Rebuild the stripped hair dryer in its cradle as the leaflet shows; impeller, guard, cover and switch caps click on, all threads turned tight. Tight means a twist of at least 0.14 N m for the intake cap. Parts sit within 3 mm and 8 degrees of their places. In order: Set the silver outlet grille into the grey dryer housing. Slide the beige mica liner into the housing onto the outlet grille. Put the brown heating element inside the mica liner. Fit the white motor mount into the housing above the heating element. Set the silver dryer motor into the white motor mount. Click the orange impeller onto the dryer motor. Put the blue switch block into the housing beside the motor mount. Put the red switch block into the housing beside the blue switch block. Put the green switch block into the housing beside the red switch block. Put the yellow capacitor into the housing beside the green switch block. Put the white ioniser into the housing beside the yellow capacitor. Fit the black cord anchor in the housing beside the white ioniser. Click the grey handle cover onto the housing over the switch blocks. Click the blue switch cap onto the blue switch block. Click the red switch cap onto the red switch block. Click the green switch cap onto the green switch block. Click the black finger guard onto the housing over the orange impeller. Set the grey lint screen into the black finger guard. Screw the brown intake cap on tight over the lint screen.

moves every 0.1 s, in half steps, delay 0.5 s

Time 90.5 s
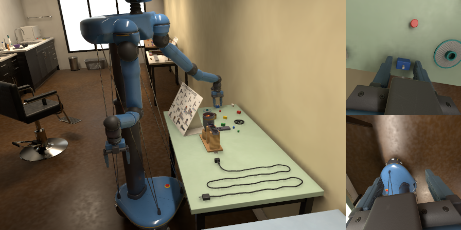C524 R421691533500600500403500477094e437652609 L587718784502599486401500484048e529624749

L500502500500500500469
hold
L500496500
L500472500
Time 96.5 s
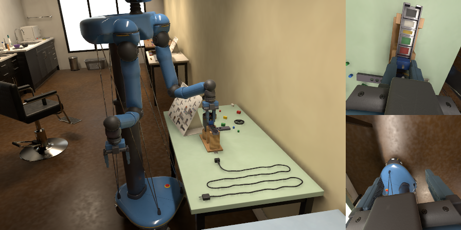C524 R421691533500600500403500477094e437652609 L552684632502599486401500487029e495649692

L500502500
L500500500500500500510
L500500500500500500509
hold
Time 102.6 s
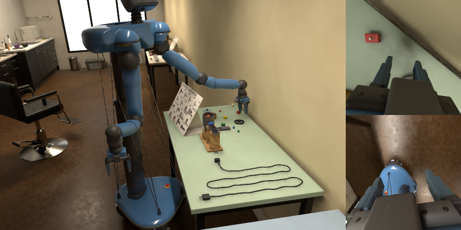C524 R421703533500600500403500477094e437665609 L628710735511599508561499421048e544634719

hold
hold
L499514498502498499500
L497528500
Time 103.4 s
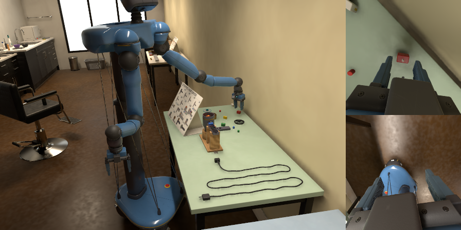C524 R421703533500600500403500477094e437665609 L625713749511599509567500426048e544633725

hold
L500498500500500500460
L500500500500500500460
L500500500500500500460
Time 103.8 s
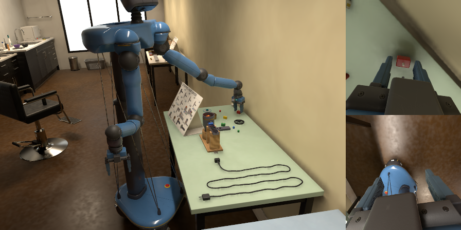C524 R421703533500600500403500477094e437665609 L625719749511599509568500426048e547629726

L500500500
L500498500500500500462
hold
L500496500
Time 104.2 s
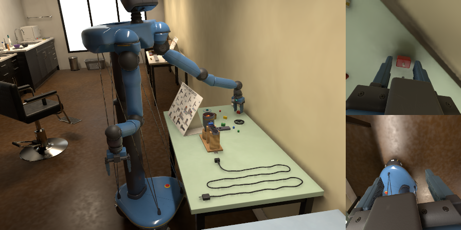C524 R421703533500600500403500477094e437665609 L625718749511599509568500426048e547629726

L501470502
L498448501
L496462498
hold
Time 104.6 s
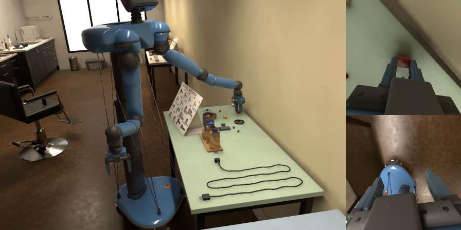C524 R421703533500600500403500477094e437665609 L625718749511599509568500426029e547629726

hold
L501500502
hold
hold
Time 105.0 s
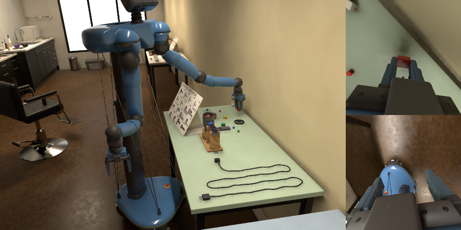C524 R421703533500600500403500477094e437665609 L625711749511599510568500426029e543634725

hold
hold
L501500502
hold
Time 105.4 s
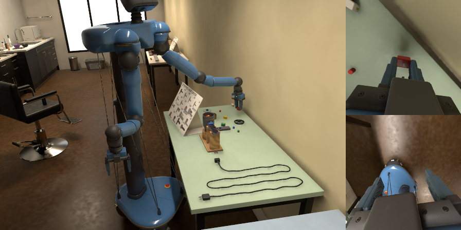C524 R421703533500600500403500477094e437665609 L625711749511599510568500426029e543634725

hold
hold
L499454496500492500500
L498406491500482500500
L499384480500476500500
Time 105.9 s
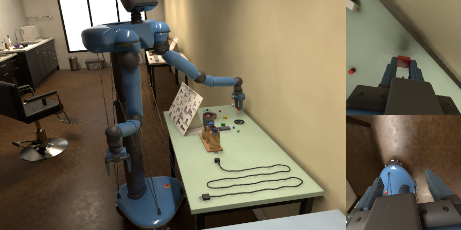C524 R421703533500600500403500477094e437665609 L625711749511599509568500426029e543634725

L501382463500472503500
L502390439500466503500
L500406418498462501500
L499434398498460501500
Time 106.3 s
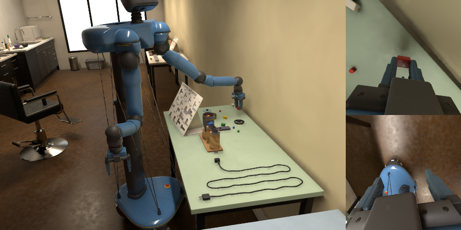C524 R421703533500600500403500477094e437665609 L625704749511599510571499429029e541636724

L497460382501460502500
L493486374501458502500
L492506373500456500500
L489524375497456500500
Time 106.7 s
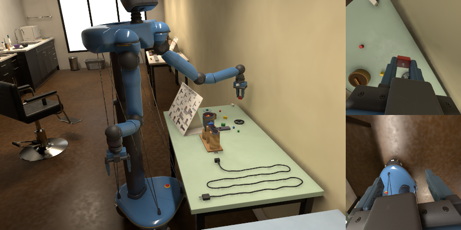C524 R421703533500600500403500477094e437665609 L625680739508599512585499448029e543635718

L487536379497456500500
L484544382500458500500
L481550384500458500500
L476554388499460498500
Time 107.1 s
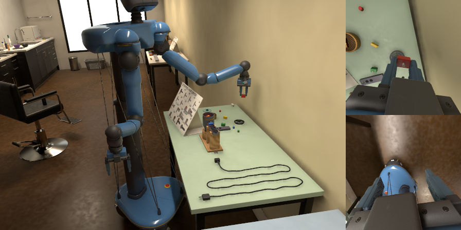C524 R421703533500600500403500477094e437665609 L624673713503599514597500477029e545634705

L473554391499464498500
L468554390499466498500
L464552392497470500500
L464544401497476500500
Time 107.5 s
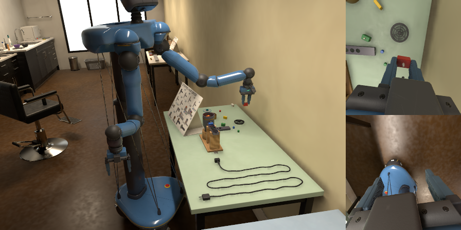C524 R421703533500600500403500477094e437665609 L622680689499599515600500506029e545633696

L468532416499482498500
L479518452500490500500
L494504487
L500500500
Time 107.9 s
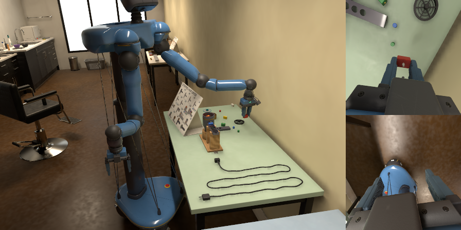C524 R421703533500600500403500477094e437665609 L615694661495599513593500537029e544629681

hold
L501498502
R500492500e500490500 L500490500e498492501
R500478500e500476500 L500476500e498478501
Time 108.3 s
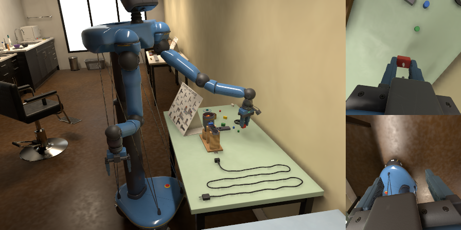C524 R421703533500600500403500477094e437665609 L609700646493599513588500547029e543626675

R500462500e500464500 L500462500e498466501
R498452501e500460497 L498452501e497464503
R498450501e500460497 L498450501e497464503
R500456500e499460498 L498456501e498462501
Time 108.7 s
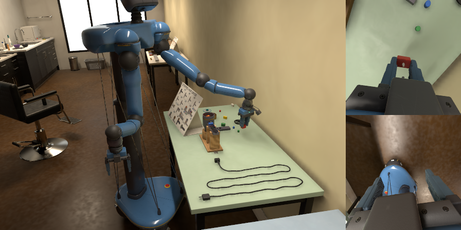C524 R421703533500600500403500477094e437664609 L609700647493599512588500547029e543625675

R500460500e500460500 L500460500e500462500
R500462500e500460500 L500462500e500462500
R500464500e500460500 L500462500e500460500
R500462500e500460500 L500462500e500460500
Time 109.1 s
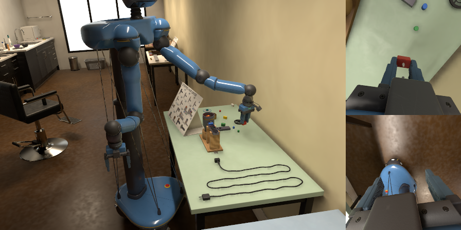C524 R421694533500600500403500477094e436656609 L609691646494599512588500547029e543617675

R498464501e500460500 L500462500e500460500
R500472500e500460503 L498472501e502458499
R500486500e501476504 L500486500e502472499
L500498500e500492500
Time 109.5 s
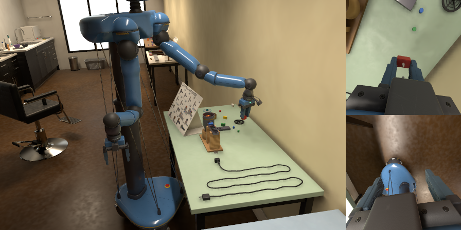C524 R421685533500600500403500477094e436647609 L609682646493599512588500547029e543609675

R500500500
hold
hold
B500500501
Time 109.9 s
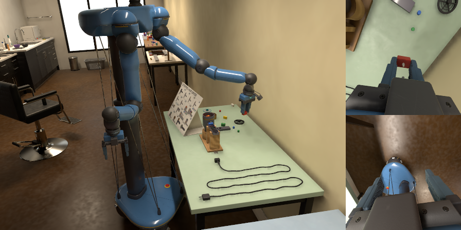C524 R421678533500600500403500477094e437639609 L609675647493599512588500547029e543600675

B500500509
B499500525
B498500542
B497500553
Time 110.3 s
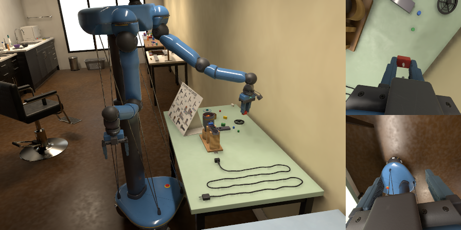C524 R421678533500600500403500477094e437640609 L609675646493599512588500547029e543601675

B497499558
B498499555
B498500545
B498500530
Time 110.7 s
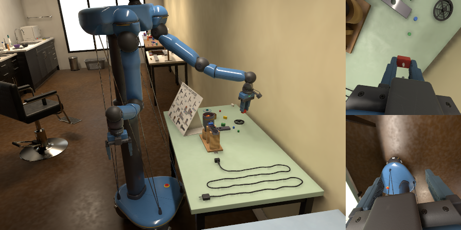C524 R430678532500600500405500470094e440639609 L610675659492599512585500553029e542601683

B499499513
hold
hold
hold
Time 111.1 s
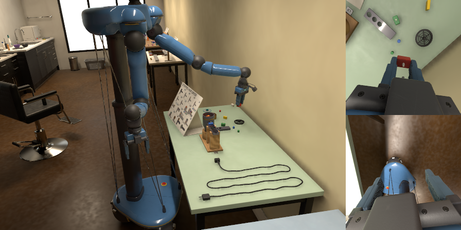C524 R451678533500600500411500455094e449639610 L608675688491599510575500566029e537601700

hold
hold
hold
hold
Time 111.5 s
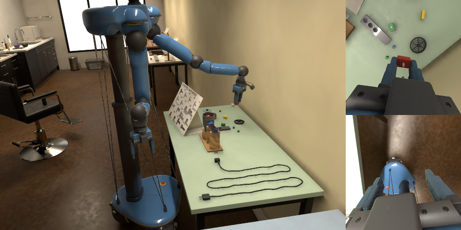C524 R454678533500600500412500453094e450639610 L607675691490599510573500568029e536601702

hold
L479498468500504500500
L456498436499510498500
L438498416499518498500
